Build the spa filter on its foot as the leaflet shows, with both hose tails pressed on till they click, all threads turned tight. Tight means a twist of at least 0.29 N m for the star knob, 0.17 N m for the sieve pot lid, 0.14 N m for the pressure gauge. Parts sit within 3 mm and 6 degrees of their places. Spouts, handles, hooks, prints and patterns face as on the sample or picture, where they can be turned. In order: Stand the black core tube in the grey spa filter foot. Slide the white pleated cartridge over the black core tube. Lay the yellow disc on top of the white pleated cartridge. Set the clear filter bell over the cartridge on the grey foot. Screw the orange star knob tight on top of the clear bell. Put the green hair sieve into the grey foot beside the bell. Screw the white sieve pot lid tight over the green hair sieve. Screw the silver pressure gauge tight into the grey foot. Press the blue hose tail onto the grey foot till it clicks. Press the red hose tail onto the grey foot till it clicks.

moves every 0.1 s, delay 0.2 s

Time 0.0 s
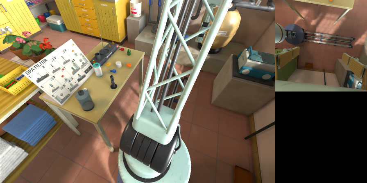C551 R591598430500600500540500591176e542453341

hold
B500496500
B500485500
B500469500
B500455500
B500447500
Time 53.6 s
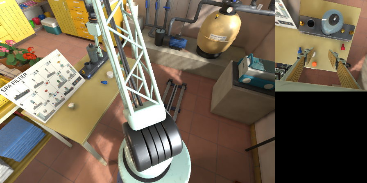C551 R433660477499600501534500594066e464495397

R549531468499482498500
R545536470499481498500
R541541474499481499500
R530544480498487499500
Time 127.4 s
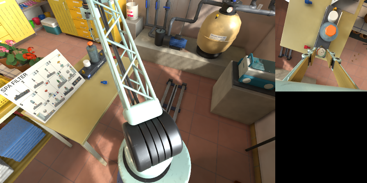C551 R413656520501600498402501522043e454531418

R500539500
R499524499
R499511499
hold
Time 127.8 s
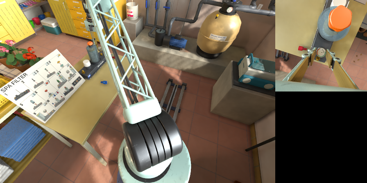C551 R413677521500600500403500522043e453541423

hold
hold
R500501500500495500500
R501503501500490500500
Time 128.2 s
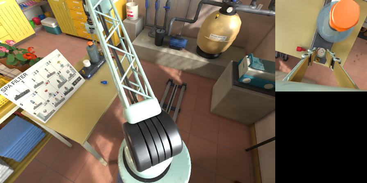C551 R413680521500600500403500522043e452542423

R500504501500486500500
R500504501500484500500
R500504500500483500500
R500504500500483500500
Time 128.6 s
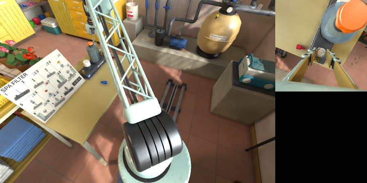C551 R413681521500600500401500511043e452543423

R500504500500484500500
R500503500500486500500
R500503500500491500500
R500504500500495500500
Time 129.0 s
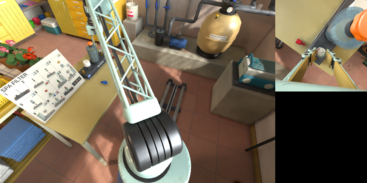C551 R413683521500600500401500486043e452544424

hold
hold
R500503500500517500500
R500503500500534500500
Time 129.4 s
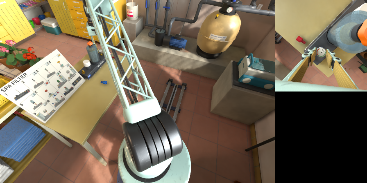C551 R413683521500600500403500477043e452544424

R500502500500543500500
R500502499500544500500
R500502499500544500500
R500502499500543500500
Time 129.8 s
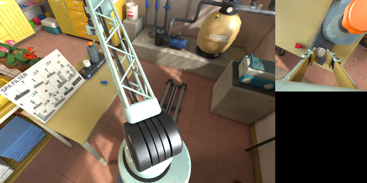C551 R413683521500600500401500514043e452544424

R500502499500543500500
R500502499499544500500
R500502499499544500500
R500502499500543500500
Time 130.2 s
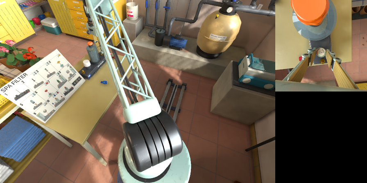C551 R413683521500600501427500569043e452544424

R500502499500543500500
R500501499500543500500
R500501499500544500500
R500501499500543500500
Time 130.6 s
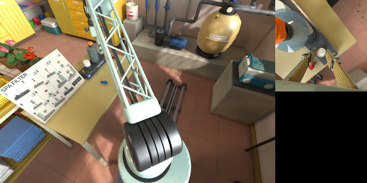C551 R413683521500600500480500598043e452544424

R500501499500543500500
R500501499500543500500
R500501499500543500500
R500501499500543500500
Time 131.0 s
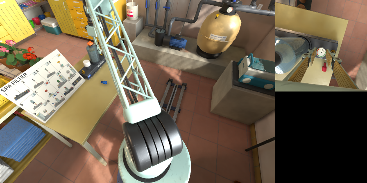C551 R413683521500600500540500591043e452544424

R500501499500543500500
R500501499500543501500
R500501499500543500500
R500501499500543500500
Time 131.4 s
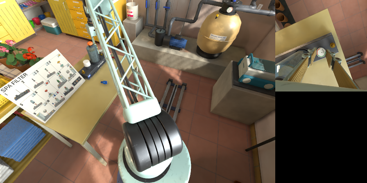C551 R413683521500600500586500551043e452544424

R500501499500543501500
R500501499500543501500
R500501499500543500500
R500501499500543501500
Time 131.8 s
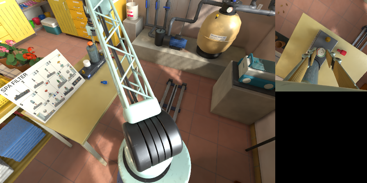C551 R413683521500600501600500493043e452543424

R500501499500543501500
R500501500500543501500
R500501500500543501500
R500501500500543501500
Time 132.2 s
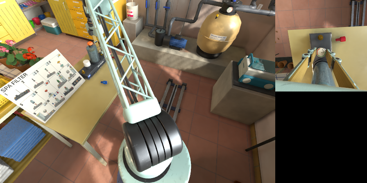C551 R413683521501600500577500437043e452544424

R500501499500543501500
R500501499500543500500
R500501499500543500500
R500501500500542500500
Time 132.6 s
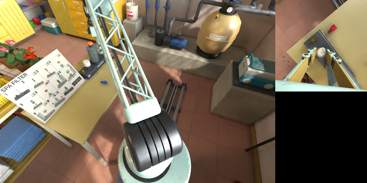C551 R413683521500600500527500404043e452544424

R500501500500542500500
R500501500500543500500
R500501499500543500500
R500501499500542500500
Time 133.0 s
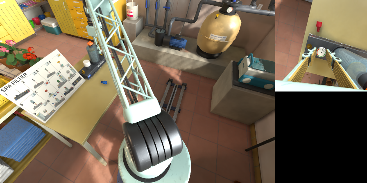C551 R413683521500600500466500406043e452545424

R500501499500539500500
R500501499500526500500
hold
R500501499
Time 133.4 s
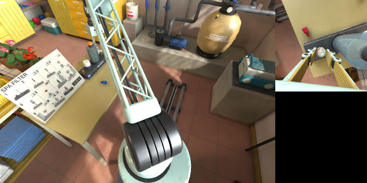C551 R413684521500600500419500441043e452545424

hold
R500500500500500500500
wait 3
R500500499500499500510
R500501499500498500500
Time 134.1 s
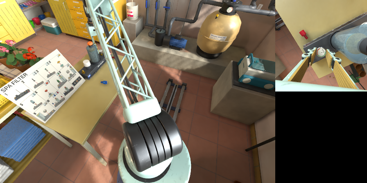C551 R413684521500600500414500449043e452545424

R500501499500496500500
R500500500500493500500
R500500500500480500500
R500500500500467500500
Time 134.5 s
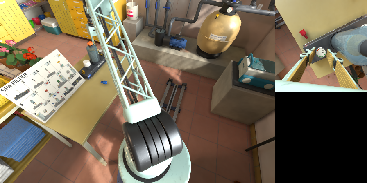C551 R413684521500600500416500446054e452544424

R500500500500459500500
R500500500500457500500
R500500500500458500500
R500500500500458500500
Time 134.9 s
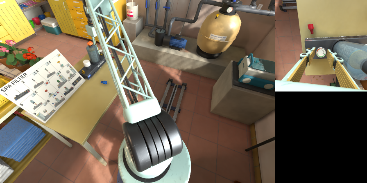C551 R413684521500600500450500414054e452544424

R500500500500458500500
R500499500500458500500
R500500500500458500500
R500500500500458500500
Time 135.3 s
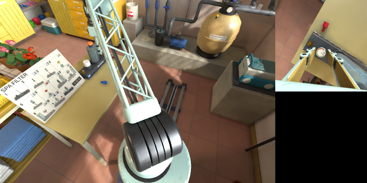C551 R413684521500600500508500400054e452544424

R500500500500458500500
R500500500500457500500
R500500500500458500500
R500500500500458500500
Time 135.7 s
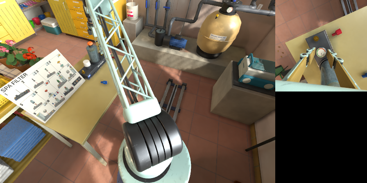C551 R413684521500600500563500423054e452544424

R500500500500458500500
R500500500500458500500
R500500500500458500500
R500500500500458500500
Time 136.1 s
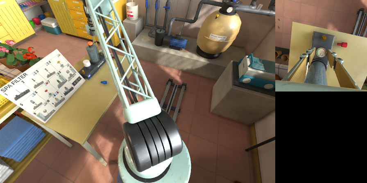C551 R413684521500600500596500473054e452544424

R501500499500458500500
R500499500500458500500
R500500500500458500500
R500500500500458500500
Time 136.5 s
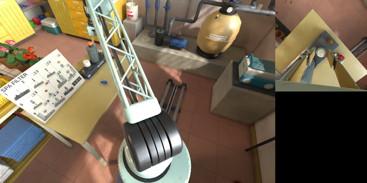C551 R413684521500600500595500532054e452544424

R500500500500457500500
R500500500500457500500
R500500500500458500500
R500500500500458500500
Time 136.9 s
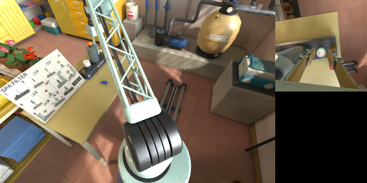C551 R413683521500600500559500581054e452544424

R500500500500458500500
R500500500500458500500
R500500500500458500500
R500500500500458500500
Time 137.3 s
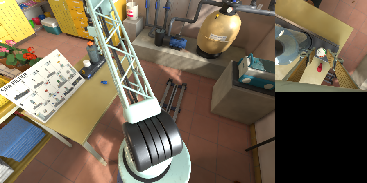C551 R413683521500600500502500600054e452544424

R500500500500458500500
R500500500500458500500
R500500500500458500500
R500500500500458500500
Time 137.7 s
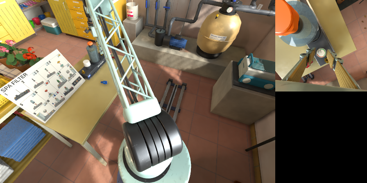C551 R413683521500600500445500583054e452544424

R500500500500458500500
R500500500500458500500
R500500500500458500500
R500500500500458500500
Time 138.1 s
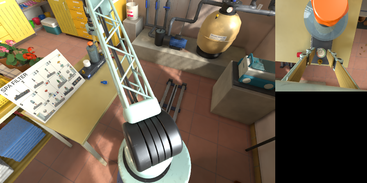C551 R413683521500600500407500537054e452544424

R500500500500460500500
R500500500500474500500
hold
hold
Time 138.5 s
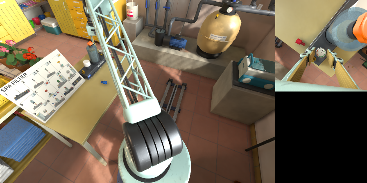C551 R413683521500600500402500481054e452544424

hold
R500500500500501500484
hold
R500500500500503500500
R500500500500507500500
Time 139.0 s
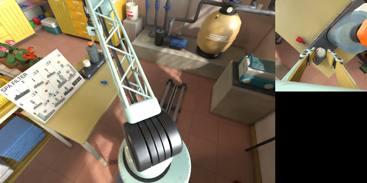C551 R413683521500600500402500478054e452544424

R500500500500520500500
R500500500500533500500
R500500500500541500500
R500500500500542500490
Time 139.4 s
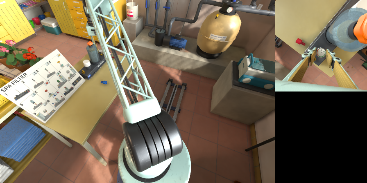C551 R413683521500600500400500491044e452544424

R500500500500542500500
R500500500500542500500
R500500499500543500500
R500500499500543500500
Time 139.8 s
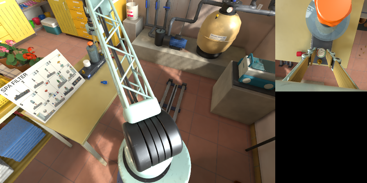C551 R413683521500600500412500548044e452544424

R500500499500542500500
R501500499500542500500
R501500499500542500500
R501500499500542500500
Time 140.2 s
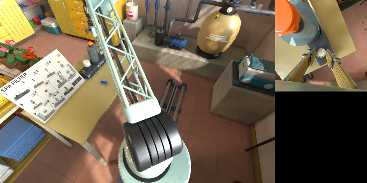C551 R413684521500600500456500590043e452544424

R501500499500542500500
R501500499500542500500
R501500499500542500500
R500500499500542500500
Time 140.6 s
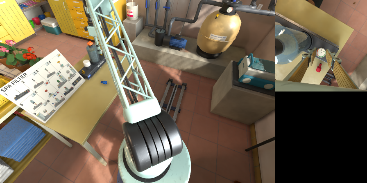C551 R413684521500600500514500599043e452544424

R500500499500543499500
R500500499500542500500
R501500498500542500500
R501500498500542500500
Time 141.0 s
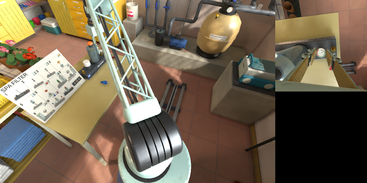C551 R413684521500600500568500573043e452544424

R500501498499542500500
R500501498499542500500
R500501498499542500500
R500501498499542500500
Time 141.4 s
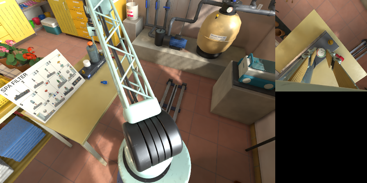C551 R413684521500600501598500521043e452543424

R500501498499542500500
R500501498499542500500
R500501498499542500500
R500501498499543500500
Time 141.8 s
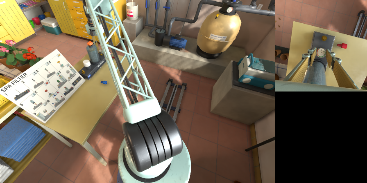C551 R413684521500600501592500462043e452544424

R500501499499542500500
R499501499499542501500
R499501499499542501500
R499501499499542500500
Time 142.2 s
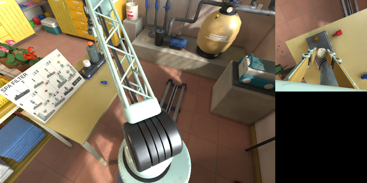C551 R413684521500600501554500416043e452544424

R499501499500542500500
R499501499500542500500
R499501499500542501500
R499501499500542501500
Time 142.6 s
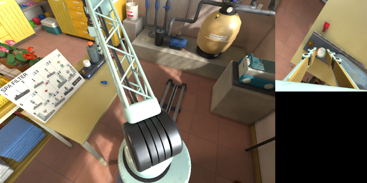C551 R413684521501600500496500400043e452544424

R499501499500542501500
R499501499500542500500
R499501499500540500500
R499501500500526500500
